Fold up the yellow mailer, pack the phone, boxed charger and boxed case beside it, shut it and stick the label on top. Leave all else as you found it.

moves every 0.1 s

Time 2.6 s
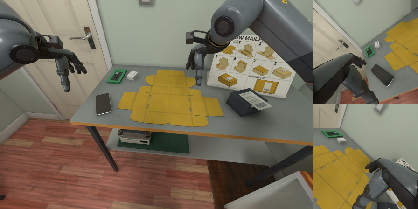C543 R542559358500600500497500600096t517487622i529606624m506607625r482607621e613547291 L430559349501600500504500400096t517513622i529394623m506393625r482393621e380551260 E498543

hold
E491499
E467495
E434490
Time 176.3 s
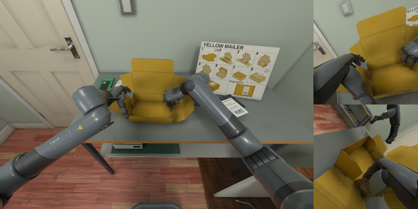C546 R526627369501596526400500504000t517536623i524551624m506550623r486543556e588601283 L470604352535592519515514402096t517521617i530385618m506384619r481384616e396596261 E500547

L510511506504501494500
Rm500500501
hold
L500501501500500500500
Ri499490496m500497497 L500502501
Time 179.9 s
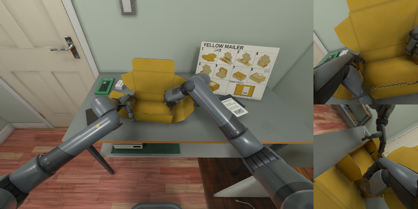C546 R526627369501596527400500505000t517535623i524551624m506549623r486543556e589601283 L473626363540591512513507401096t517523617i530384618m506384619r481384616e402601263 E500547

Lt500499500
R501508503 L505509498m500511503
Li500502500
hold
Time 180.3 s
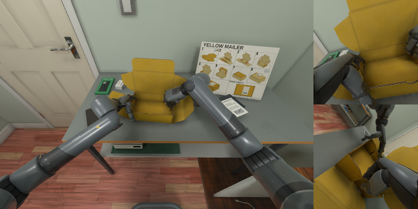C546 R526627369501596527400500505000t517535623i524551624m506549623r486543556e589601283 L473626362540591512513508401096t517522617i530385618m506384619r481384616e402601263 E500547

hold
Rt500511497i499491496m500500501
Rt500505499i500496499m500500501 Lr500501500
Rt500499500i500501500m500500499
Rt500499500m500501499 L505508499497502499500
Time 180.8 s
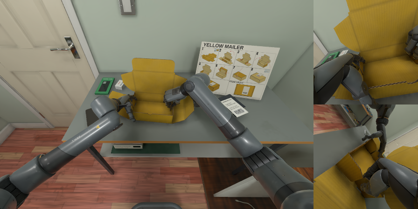C546 R526628369501596526400500504001t517534623i524552625m506549623r486543556e589601283 L474626362540591512513508401096t517522617i530386618m506384619r481385616e402601263 E500547

Rt500499500i500502500m500502500
Rt500499500i500502500m500504501
R500501501t500496500i501506500m500506501 Lm500510503
Rt500489500i501512500m500515501r500499504
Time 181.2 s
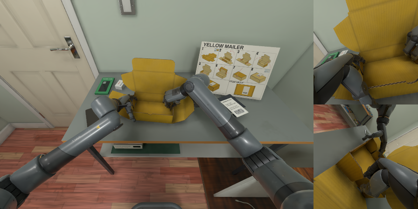C546 R526629369501596526400500504008t517531623i524556624m506554623r486543556e588601283 L474626362540591512513508401096t517522617i530386618m506385619r481385616e402601262 E500547

Rt500482499i502518500m500520501r500499505 Li500499501
Rt500486500i502516500m500518501r500499505
Rt500494500i501511500r500499505
Rt500501500r500499505
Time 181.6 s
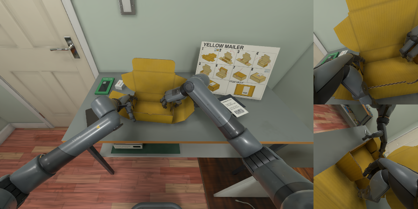C546 R526629369501596526400500504041t517516623i526574624m506574624r487541563e588601283 L474626362540591512512508401096t517522617i530383618m506385619r481385616e402601262 E500547

Rr500499504 Li500503501m500509503
Rt500502500m500501500r500499503 L503508498t500501500
Li500503500m500508503
Li500503500
R500500501 Lt501500500
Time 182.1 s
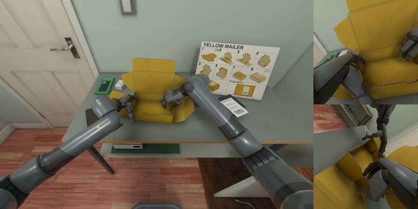C546 R526629369501596526400500504040t517519623i526575624m506575624r487540567e588601283 L474626362540591512512508401096t517523617i530386618m506385620r481385616e402601262 E500547

R500492501 Li500501500m500508503r500499500
R500481501 Lt501499500
R501474501 Lm500507502
R502472500499500500500 Li500499500
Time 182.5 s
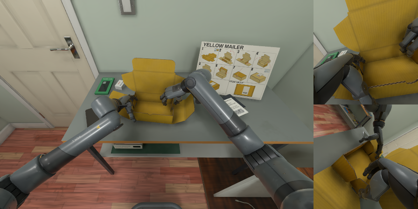C546 R526621369501596526400500504040t517519623i526575624m506575624r487540567e589599285 L474626362540591512512508401096t517522617i530386618m506385620r481384616e402601263 E500547

R506470499496502501500
R510465497493503503500
R516464494490504504500
R523465492488506504500 Lt500501500m500507502
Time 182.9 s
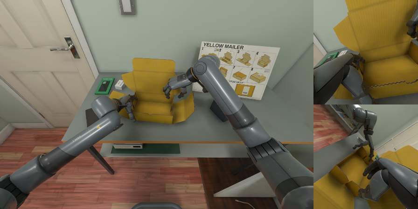C546 R530606367498598517400497509040t517519623i526575624m506575624r487540567e591595288 L474627362540591512512508401096t517521617i530385618m506384620r481384616e402601263 E500547

R529470489488505504500 L501506499
R533476487490502503500 Li500500501r500501500
R531483487492501502500 L502505499
R526488489494500501500 L501504499
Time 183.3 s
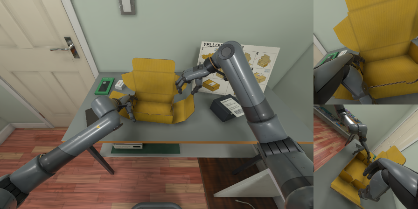C546 R543595361494600503401494515040t517519623i526575624m506575624r487540567e597591287 L474626362540591512512507401096t517523617i530383618m506385620r481384616e402601263 E500547

R515495494 L501504499i500502501m500506501
Lt499499500
R500501501499500500500 Li500503501r500499500
R500501501 Lm500505501
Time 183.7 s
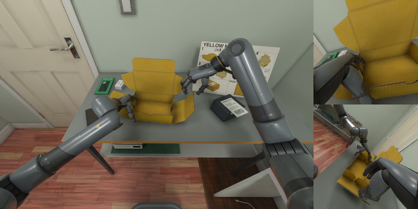C547 R547593359494600500401494515040t517519623i526575624m506575624r487540567e599590286 L474626362540591511512507401096t517522617i530384618m506385620r481384616e402600263 E500547

hold
Rt500498501i500503501m500501500
Rt500489502i501512502m500508501r500499509 Lm500504501
Rt500478501i502523501m500519502r500508534 Li500502500
Rt500474498i502525498m500526500r498533552 Lt501500500
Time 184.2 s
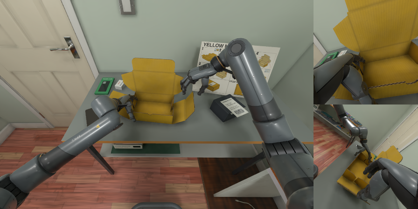C547 R547593359494600500401494515060t517508625i527587627m506583626r487539579e599590286 L474626362540591511512507401096t516522617i530385618m506385619r481384616e402600263 E500547

Rt500479497i502516498m500523499r496559544 Lm500504501
Ri501510497m500515498r496555522 Lr500501500
Rr497533503 L501504499m500504501
Rr499515498 Lt500501499i500500501m500503501
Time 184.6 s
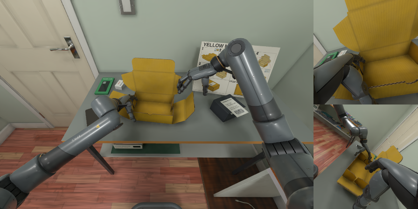C547 R547593359494600500401494515096t516488622i529603624m506607625r483598623e599590286 L474626362540591511512507401096t517521617i530386618m506385619r481384616e402600263 E500547

Rr499509498
L501503499i500500501
L501502499
L501501499t500503499
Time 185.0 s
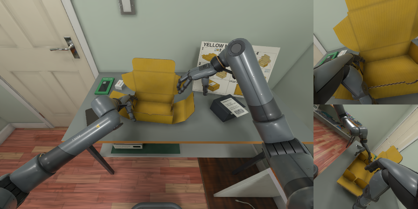C547 R547593359494600500401494515096t516487622i529602625m506607624r482607621e599590286 L474626362540591511512506401096t517520617i530384618m506385619r481385616e402600263 E500547

L501501499
L501501499t500504499
Li500502500m500502501
hold
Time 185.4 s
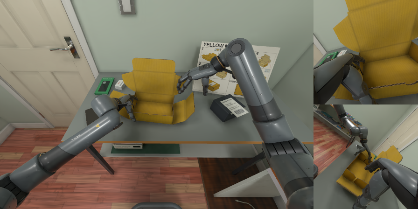C547 R547593359494600500401494515096t516487622i529602625m506607624r482607621e599590286 L474626361541591510512506401096t517523617i530385618m506385619r481385616e402600263 E500547

hold
hold
hold
L501500499
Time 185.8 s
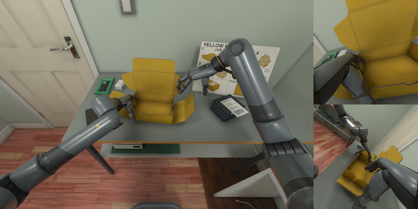C547 R547593359494600500401494515096t516487622i529602625m506607624r482607621e599590286 L474626361541591510512506401096t517523616i530386618m506384620r481385616e402600263 E500547

Lt499500500m500502501
L500499500i500499500
L500499500
hold
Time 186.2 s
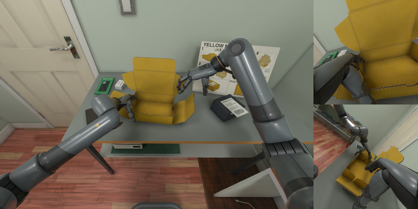C547 R547593359494600500401494515096t516487622i529602625m506607624r482607621e599590286 L474626361541591510511505401096t516523616i530384618m506384620r481385616e401600263 E500547

Lt500499500
Li500501501
L500500499t501499500
R502500499t500502501i500499500m500497500r500497500
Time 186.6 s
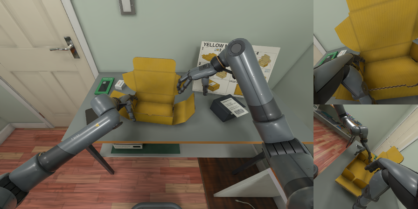C547 R547593359494600500401494515096t516487622i529602625m506607624r482607621e599590286 L474625361541591509511505401096t517521617i530384618m506384620r481385616e401600263 E500547

R514505496500501500500t500508502i499494500m500491500r501491500 L500500500m500501500r500499500
R529510493t500512502i499490500m500487501r501488500 Li500502501
R540514490501502501500t500513501i499492499m500487500r501488500
R543518489i499492499m500488500r501488500
